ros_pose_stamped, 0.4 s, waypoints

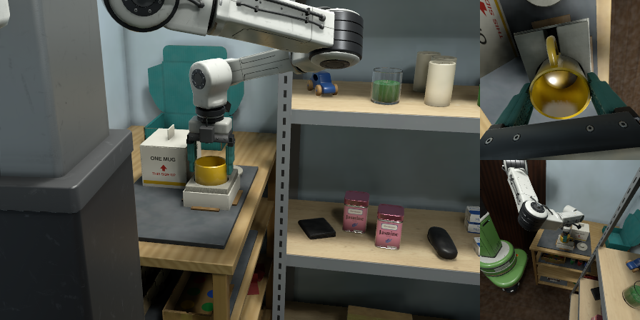R 669 -54 97, 2 1 -100, -9 -100 -1, 82. Base. Camera -486 -237 552, 93 9 -35, 10 -100 0
pose: {position: {x: 0.6686, y: -0.0537, z: 0.0973}, orientation: {x: -0.999, y: 0.043, z: -0.010, w: 0.004}}
gripper: {position: 0.0816}
base: {forward: 0.0000, left: 0.0000, turn_left: 0.000}

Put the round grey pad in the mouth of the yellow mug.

pose: {position: {x: 0.6694, y: -0.0533, z: 0.0986}, orientation: {x: -0.999, y: 0.044, z: -0.010, w: 0.004}}
gripper: {position: 0.0938}
base: {forward: -0.0001, left: 0.0000, turn_left: 0.000}
